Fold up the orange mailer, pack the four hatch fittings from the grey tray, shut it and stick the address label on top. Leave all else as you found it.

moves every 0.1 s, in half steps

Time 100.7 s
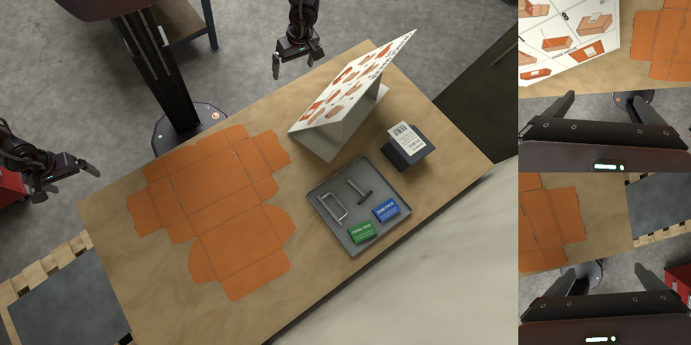C571 R369688307500600500408500460110e309591340 L528675393500600500408500460110e528571460

R498498502 L498498502
B497496506
B491487521
B484477538
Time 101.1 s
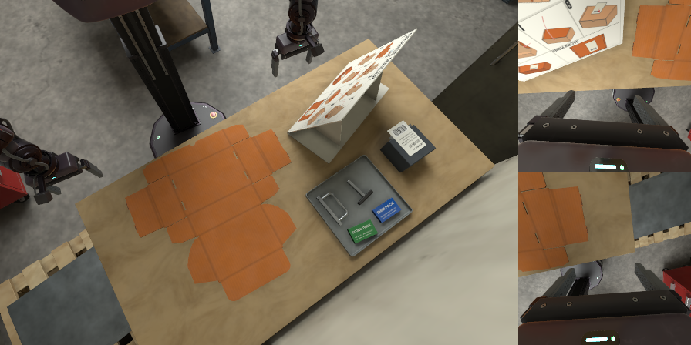C571 R372688306500600500410500456110e309591339 L527676400499600501410500456110e524571464

B479472547
B479472546
B485479534
R504502498 B493490516
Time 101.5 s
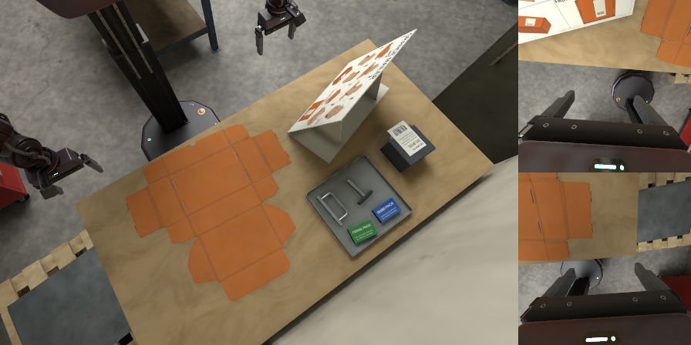C571 R372687308501600500416500445110e309591331 L514674419501600500416500446110e506571483

hold
hold
hold
hold
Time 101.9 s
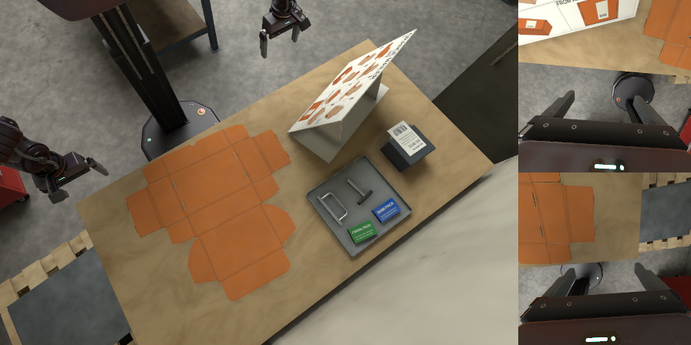C571 R376688306499600500416500445110e310591330 L518676417499600501416500446110e506571483

L487492510
hold
hold
hold
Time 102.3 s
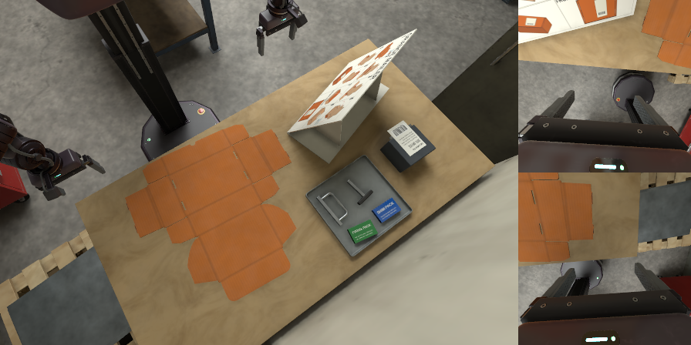C571 R373688307500600500416500446110e309591330 L516674418500600500416500446110e505571484

hold
hold
hold
L497496506498498500500
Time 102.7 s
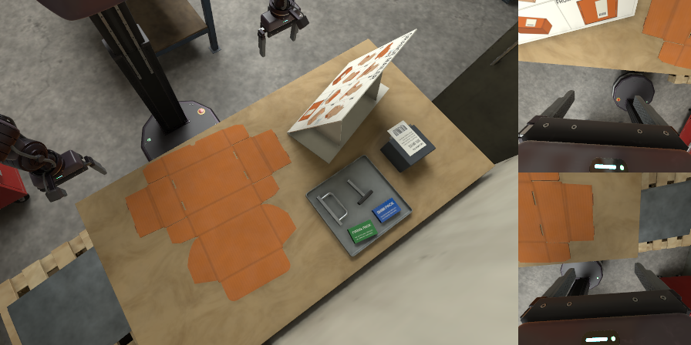C571 R374688307500600500416500445110e310591330 L517675418500600500416500446110e505571483

L501498508496496500500
L505500507496494500500
L505504507496492502500e499504506
L507506509494488503500e497506508
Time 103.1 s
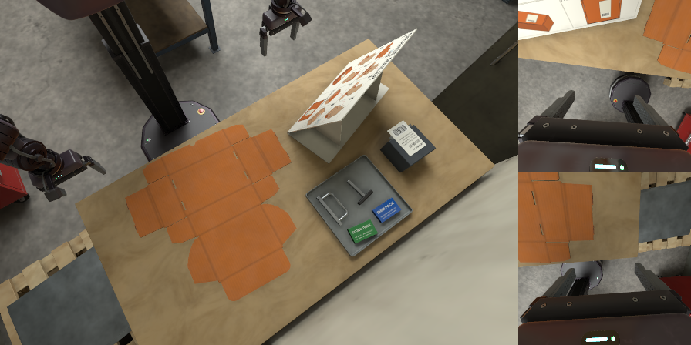C571 R374688307500600500416500445110e310591330 L518676419498600497419497441110e505574487

L505506507492488503500
L501508506491488505500
L499512504491486505500
L494514499489486507500e496532519
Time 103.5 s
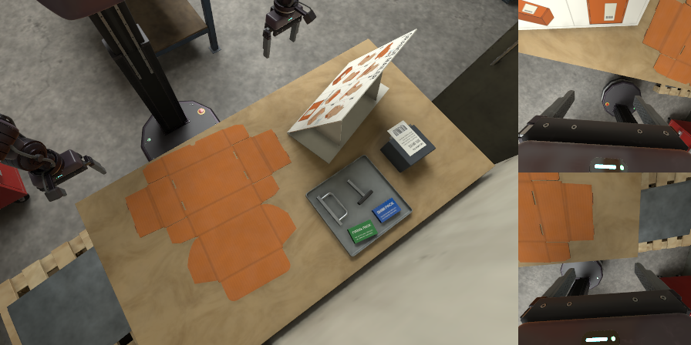C571 R374688307500600500416500445110e310591330 L519678420496599490425490435110e504579492

L487518492489488509500e498542518
L482522482487490510500e498554516
L477522475487492512500e501558512
L469522466485494512500
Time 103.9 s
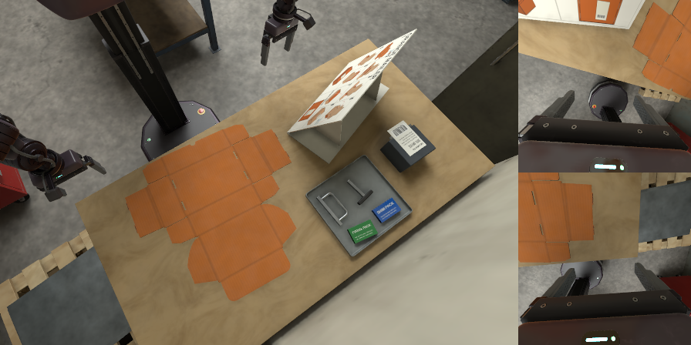C571 R374687307500600500416500446110e310591330 L515683414488597479432476430110e503588495

L463524458485496512500e502566498
L455522447488498514500e503574490
L452514435488502514500e507566475
L446510426487506512500e511558460
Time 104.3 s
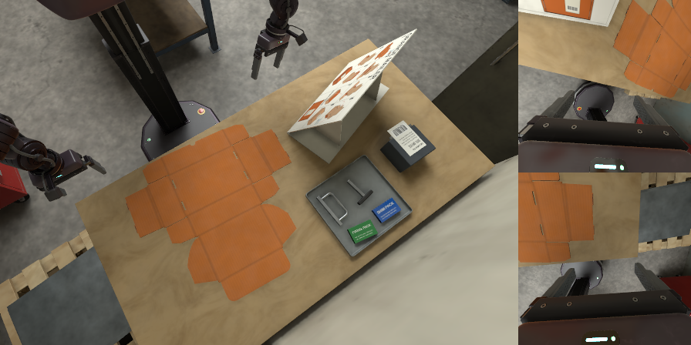C571 R374688307500600500416500445110e310591330 L505688401478593469436463433110e504601493

L442510427487508510500e511550456
L442504427489510507500e510542454
L441498429491514505500e513536442
L443494431490516503500e513528440
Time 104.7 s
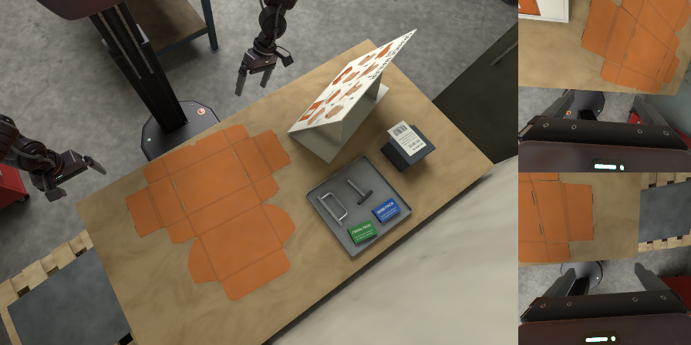C571 R374688307500600500416500445110e310591330 L493689384470589465432454443110e507610483

L447492434492516501500e512518438
L450490440494516501500e510514438
L455486445494516499500e508508438
L460488453496514497500e509496442
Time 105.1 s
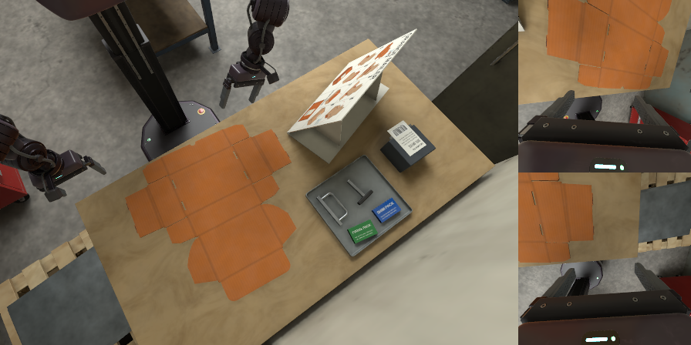C571 R374688306500600500416500446110e310591330 L483687370466587465425452454110e509613470

L465488460497514494500e507492445
L469486466497514492500e506490449
L476488471497512494500e503494457
L481490478497508494500e501492464
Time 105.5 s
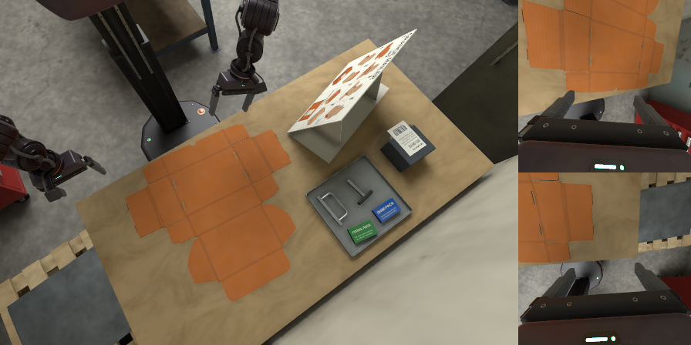C571 R374688306500600500416500445110e310591330 L477685362467588467419455462110e510611459

L486492484499508494500e502490468
L491492489500506496500e501492474
L493496493500504498500e500496482
Le500496488
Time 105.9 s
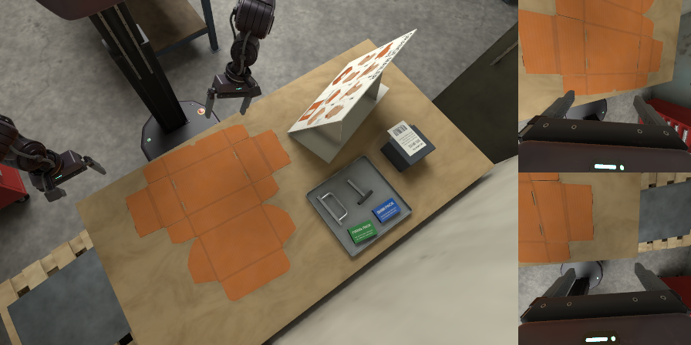C571 R374688306500600500416500446110e310591330 L475684360468589468416457465110e511609455

hold
hold
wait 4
L499496504
hold
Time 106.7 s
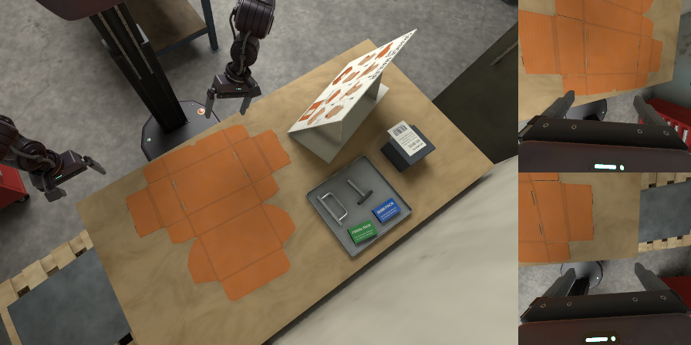C571 R374688306500600500416500446110e309591330 L475683360468589468416457465110e511608454

hold
hold
R518494486496502499488 L518496486499498492488
R540488469491502495466 L540494469500496486466
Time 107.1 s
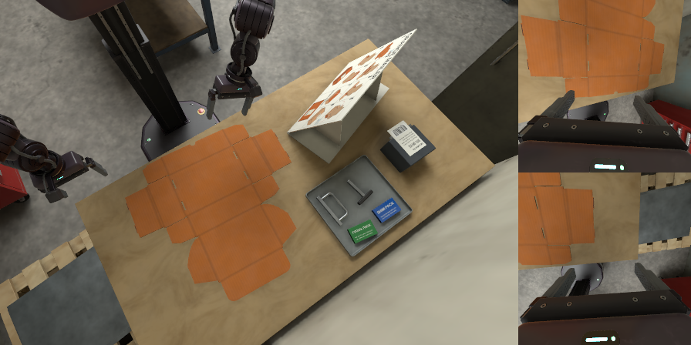C571 R377687304501600498416500446110e311591330 L478683358472590467415461465110e511608453

R559484454489504493500 L561492452502496482500
R569482443487504492460 L571490443501496480460
R575480438485504492460e560492478 L575488438501494478460
R573478440483506492460e562492480 L577486440501494476460
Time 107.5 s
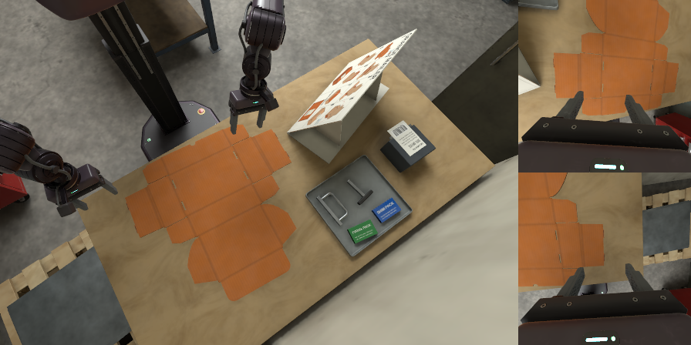C571 R393683291507599488414499449069e321590326 L494681344487594468412475461070e510606442

R573476442483506490460e561494484 L577484442501494474460
R573480442485504490460 L575486442501492476460
R573478440483504490466 L575486440501492476464
R571476443483504492467 L573484440501494476466
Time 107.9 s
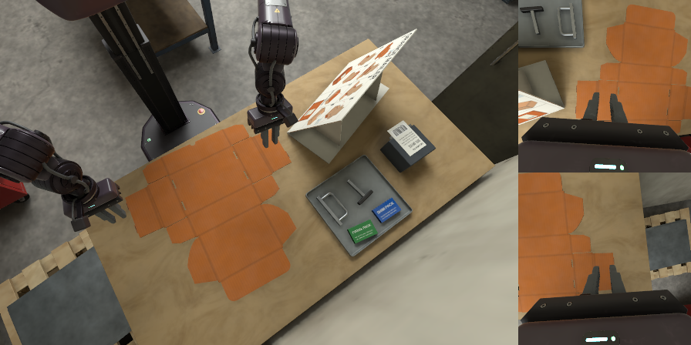C571 R408679279513597477412500452018e333589323 L509678332504595469411489456020e505603428

R561482452487504494500 L563488452500496480500
R546486464491502493500 L548488464500496484500
R524490483494502497500 L524492483501498490500
L506494497
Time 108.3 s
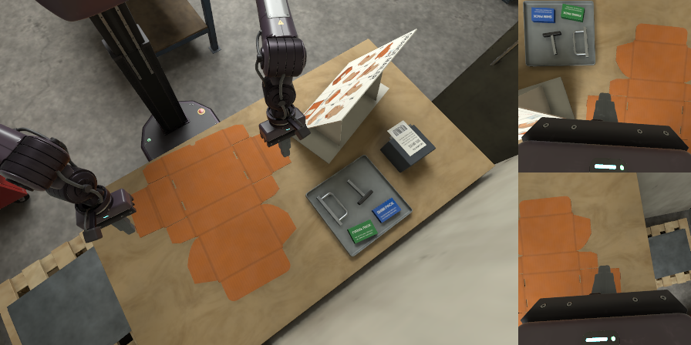C571 R418677271515594470411500454000e342590322 L520677323516594470411500454000e501600418

hold
hold
hold
hold
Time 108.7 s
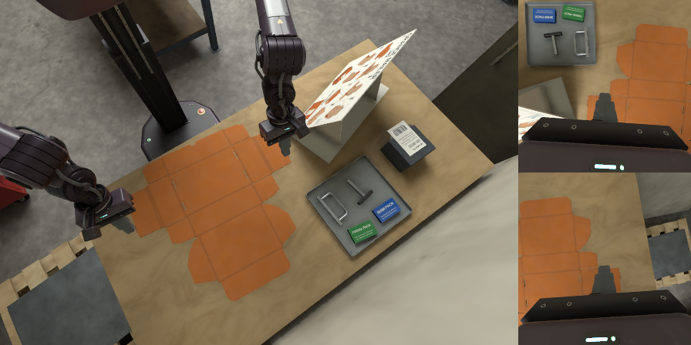C571 R418676271515594470411500454000e342590322 L520676324516594470411500454000e501600418

R498500502 L498502502
R497500504
hold
hold
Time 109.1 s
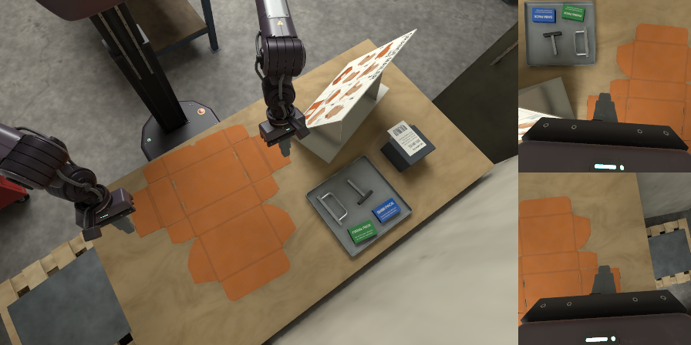C571 R418677271515594470411500454000e342590322 L520677324516594470411500454000e500600418

hold
hold
R500500502 L498502502
R498510502e510508501 L498510502e493508489
R498522502e508522501 L499522504e495520491
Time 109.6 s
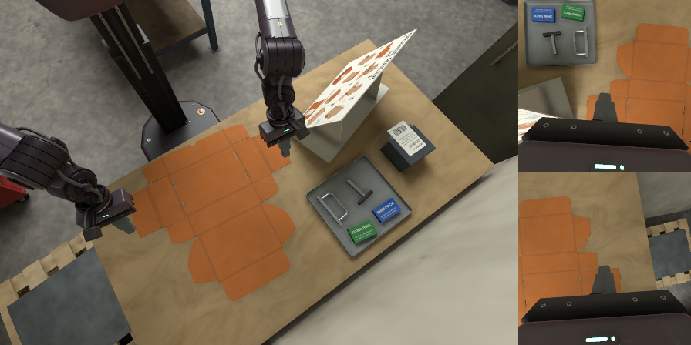C571 R418678271515594470411500454000e342590322 L520678324516594470411500454000e500601418

R498534502e508538499 L497534504e495536493
R498542502e510546499 L499544504e493544491
R498546502e510546499 L498546502e493544491
R500546504e510546499 L498544502e493546491
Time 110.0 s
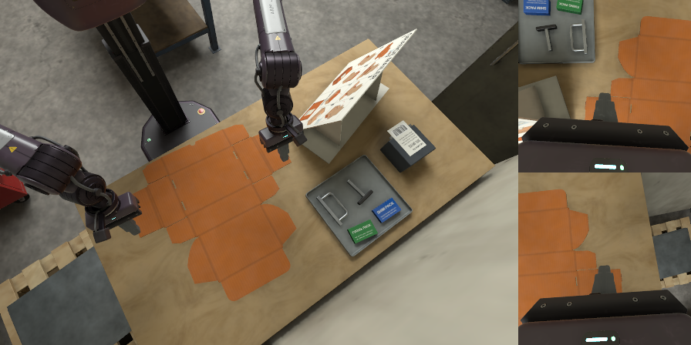C571 R418686271515594470411500454000e342599322 L520686324516594470411500454000e500610418

R499542504e508546499 L498542502e493546491
R498540502e508544499 L499542504e495544491
R498542502e508546499 L499542504e495544493
R498540502e508546499 L499540504e495546493
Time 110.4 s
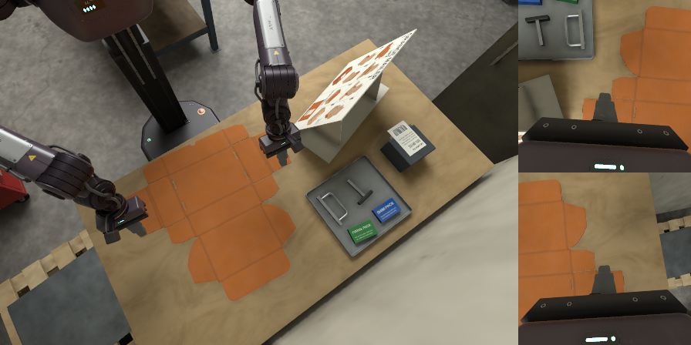C571 R418697271516594470411500454000e342609322 L520698324516594470411500454000e500619418

R498542502e508546499 L498542502e493546491
R498542502e508546499 L498542502e493544491
R499540504e508546499 L499540504e495544493
R498540502e508546499 L499540504e495546493
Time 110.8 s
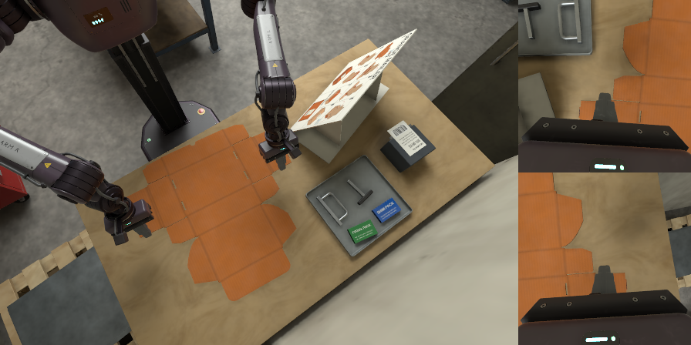C571 R418707271515594470411500454000e342619322 L520707324516594470411500454000e500629418

R498542502e508546499 L498542502e493546491
R500538502e508544499 L498538502e495542491
R500526502e506536499 L498526502e495536493
R498510502e508524499 L499512504
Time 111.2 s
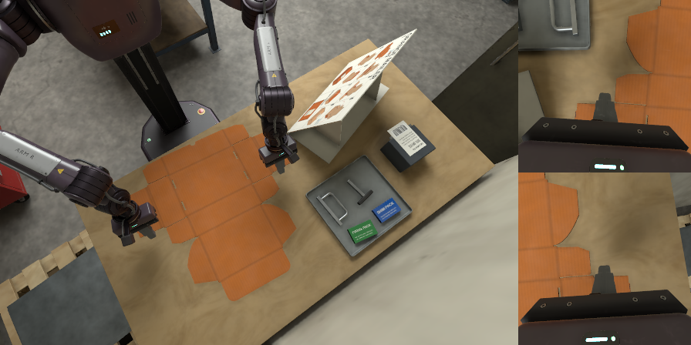C571 R418715271515594470411500454000e342628322 L520715324516594470411500454000e500638418

Re506508499 Le495506493
R499500504
hold
hold
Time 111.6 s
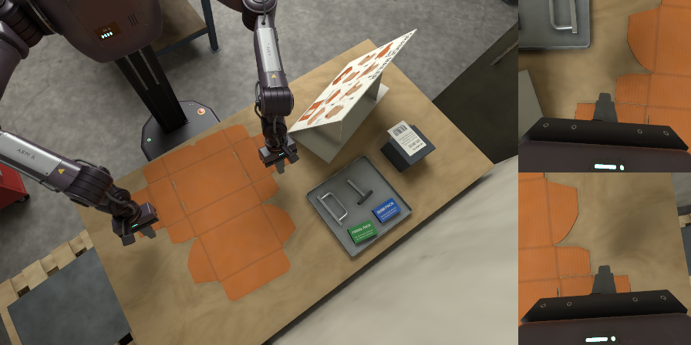C571 R418716271515594470411500454000e342628322 L520716324516594470411500454000e501639418

hold
R500516500 L498514500
R500532500500500498500 L500530500
R500540500 L500538500
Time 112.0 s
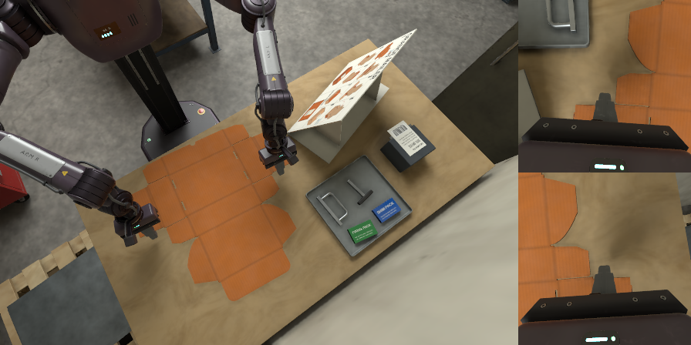C571 R418719271516594470411500454000e343630322 L520720323516594470411501454000e500640417

R500538498 L500536500498500500500
R498528502 L498528500
R499516504 L499518504
R499508504 L499508504
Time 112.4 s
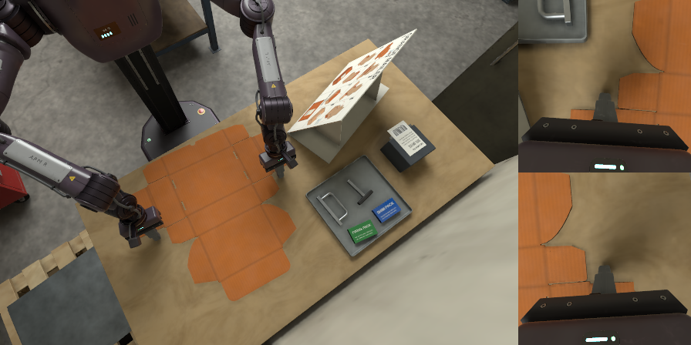C571 R418725270516594469411501454000e344634322 L520725323516594469411500454000e499643417

hold
hold
R497506508 L495506509
R494504515 L492504515
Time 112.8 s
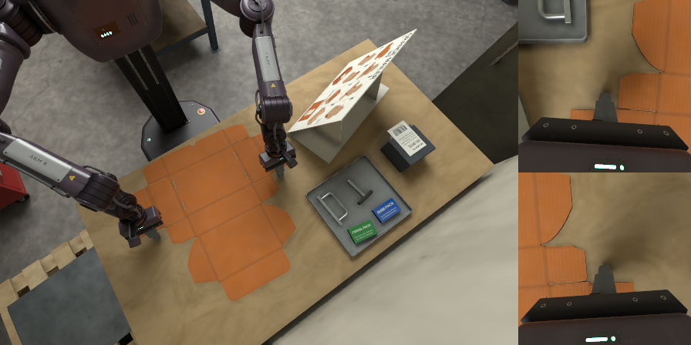C571 R418725270517594469411501454000e343634322 L520725323516594469411500454000e499644417

R489502524 L487502526502498502500
R486500532502496502500 L481500539
R483500538e488492500 L476500551502496502500
R483500538500494500500 L475500558502494502500
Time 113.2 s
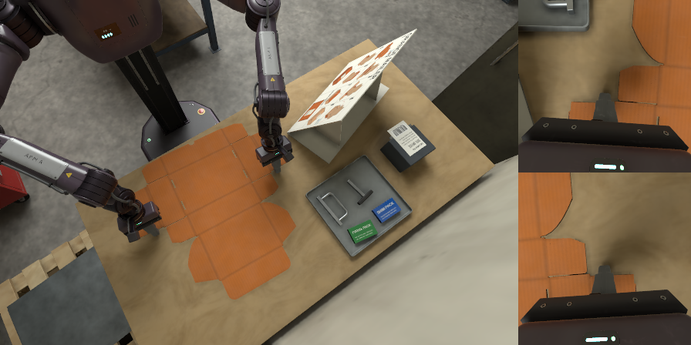C571 R416725275517594470412500453000e340632322 L517725329517594469412500452000e503644424

R486500534500492500500 L477500557502494502500
R488500530500494500500 L476500553500494500500
R490500530500494500500 L474500554500494500500
R490500532502494500500 L474500554500494500500e512496533
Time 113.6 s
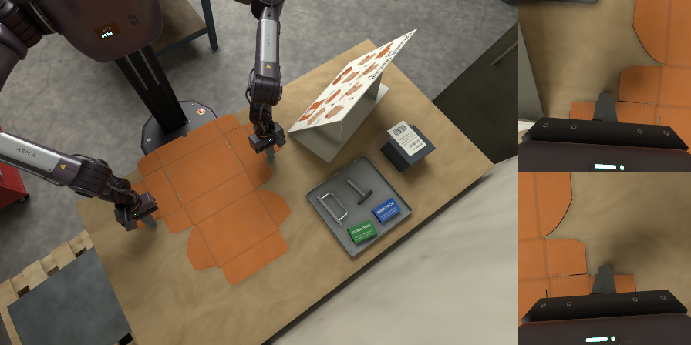C571 R414725281518594470414500449000e334632323 L513725340518594470414500449000e508645435

R490500530502494500500 L480500547500494500500
R491500521 L484500536500496502500
R496500513500498502500 L490500519502498502500
hold
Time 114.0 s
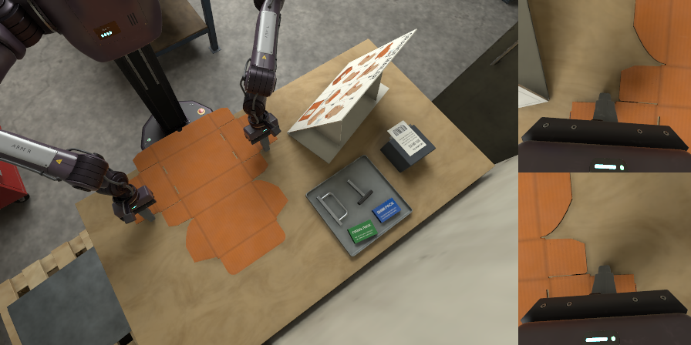C571 R412725286519594471416500446000e331632323 L508725349519594471416500445000e509644440

L498498500500500500500
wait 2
L500500502
hold
R500488498502500498500 L498488500
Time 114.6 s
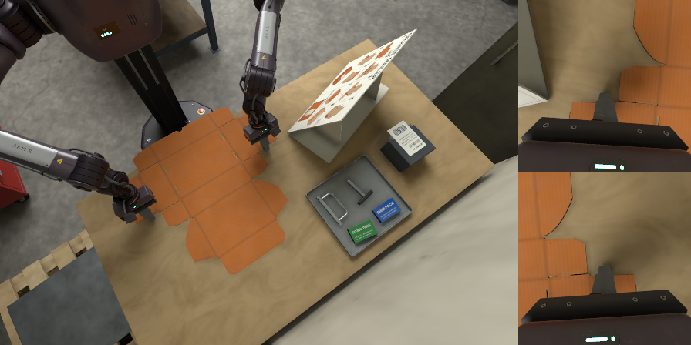C571 R412725286519594472416500445000e332632323 L508725349519594471416500445000e509644440

R503470496501500496500 L496466497500502498500
R507460491503502492510 L486454498501508496510
R507462491508502485508 L473460507503516492507
R509472489511504478515 L462474517503524490510
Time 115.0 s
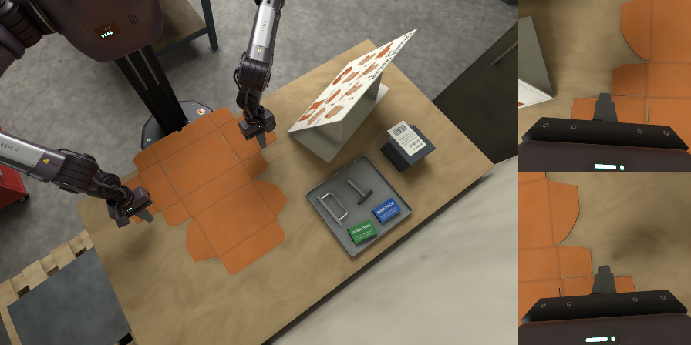C571 R414718284527593476416510447000e328630324 L504717349520593470412504453000e510641440

R511482489515506474500 L457488524504528487500
R511490489517504472520 L453496528506530485510
R511492489517504472500 L453498526506532483500
R511490489517506472525 L453498526506532485505
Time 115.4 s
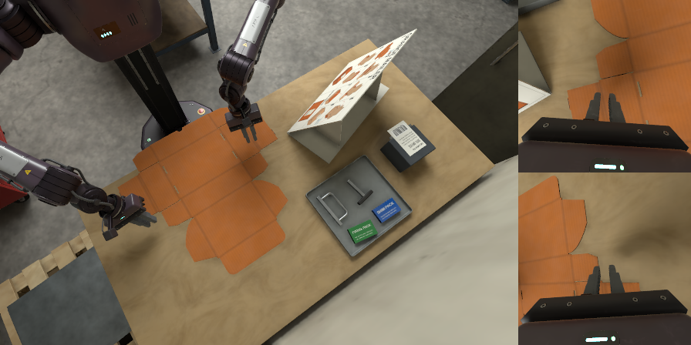C571 R416716281543589485418531452016e322633325 L495716354524592470405515473015e510641441

R511488489517506472500e485510506 L451498528504532485500e500492496
R511488491514506470509 L451498528504532485506e499488492
R509486489514506470500 L451498528506532485500e500484486
R509488489517504472508 L451498526506532485505e497474478
